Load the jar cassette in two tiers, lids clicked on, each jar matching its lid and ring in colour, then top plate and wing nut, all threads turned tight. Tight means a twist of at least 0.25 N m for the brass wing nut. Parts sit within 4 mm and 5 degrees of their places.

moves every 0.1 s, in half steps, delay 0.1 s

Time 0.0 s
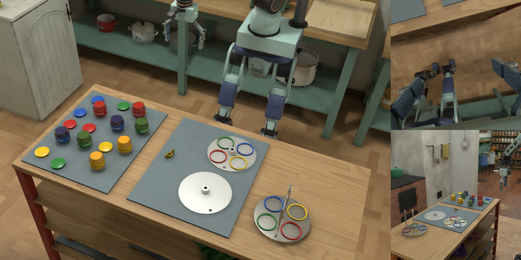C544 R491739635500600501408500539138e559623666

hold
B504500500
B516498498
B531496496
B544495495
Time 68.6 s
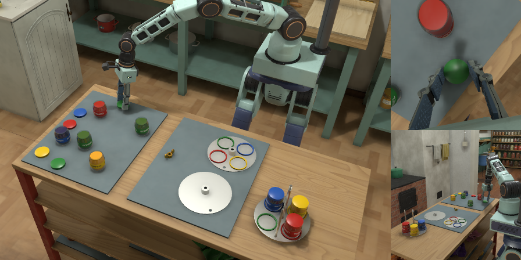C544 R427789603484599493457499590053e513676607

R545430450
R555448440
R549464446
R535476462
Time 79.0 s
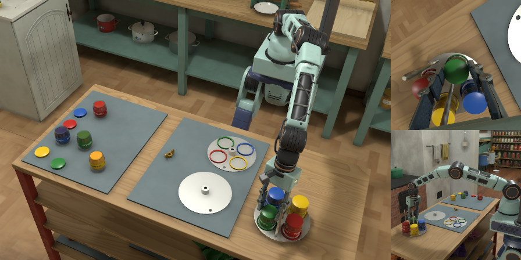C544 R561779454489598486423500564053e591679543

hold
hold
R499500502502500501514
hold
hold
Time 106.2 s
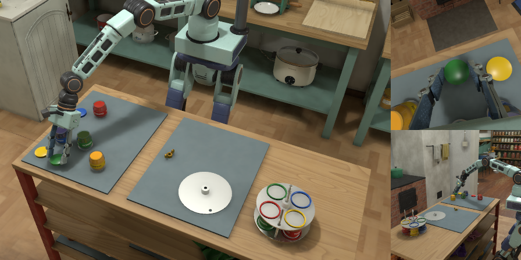C544 R376787520475587457413499549053e450685603

R547450554
R552460560
R548468560
R536478548
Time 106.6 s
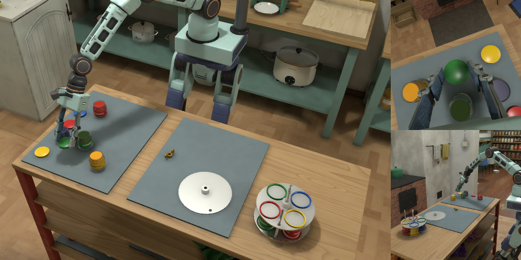C544 R385775531475586456413499549053e455664611

R527486533
R513494517
hold
hold
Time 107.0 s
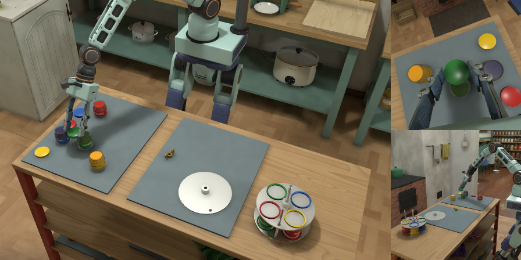C544 R391771539475587457413500549053e457655617

hold
hold
R511500513
R521502527
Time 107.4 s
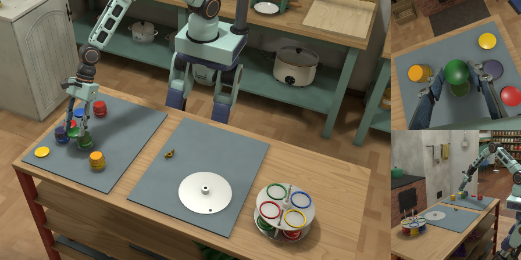C544 R391771539476587457413500549053e457655616

R524512533
R521526531
R513530517
R506528506
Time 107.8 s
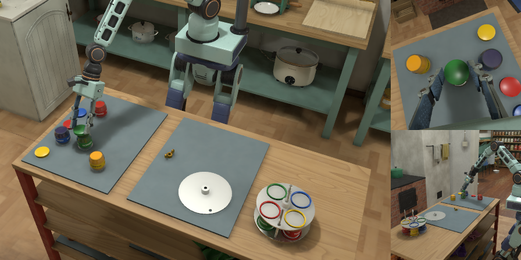C544 R396774545475587457413500549053e457652621

R502524501
R500518500
R499512502
R500508500500500500510
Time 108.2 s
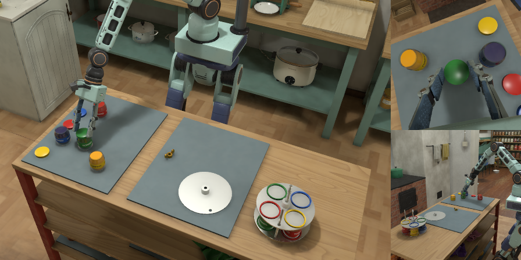C544 R396779545476587457413500549053e454655621

R500504500500500500509
hold
hold
R500496500
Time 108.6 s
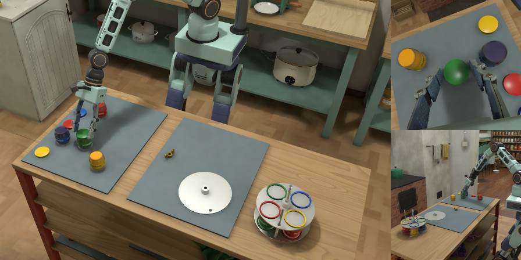C544 R396780546475587457413500549062e454656621

R499484497
R498474496
R498480496
R498494496
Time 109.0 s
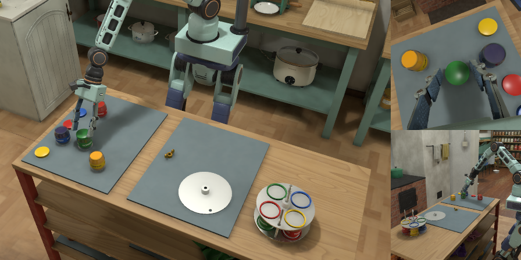C544 R396777545476587457413500549062e455654621

R498500496
hold
hold
R500500500500500500478
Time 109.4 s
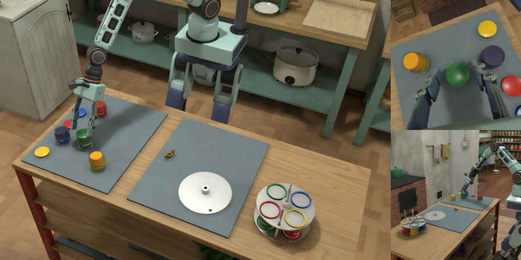C544 R396776545475587457413500549062e456654620

hold
hold
hold
hold
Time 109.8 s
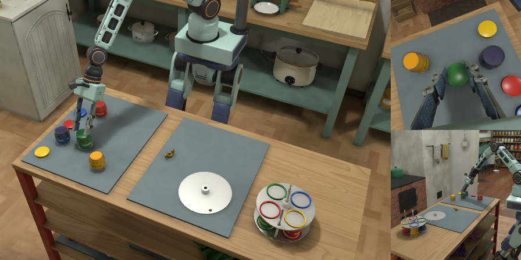C544 R396776545475587457413500549040e456654620

R500504500
R500508500
R500510500
R502512501
